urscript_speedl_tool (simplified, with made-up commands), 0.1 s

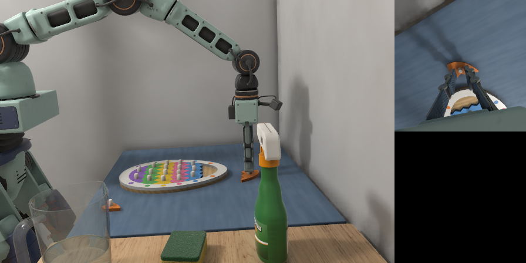R 126 332 1074, 0 100 0, -16 0 -99, 25. Base. Camera 373, -1 21 98, 100 6 0

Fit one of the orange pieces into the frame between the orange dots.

speedl(in_tool([-0.008, -0.005, 0.014, 0.00, 0.00, 0.00]), a=5)
rq_move(209)
set_base([0.000, 0.000, 0.00])
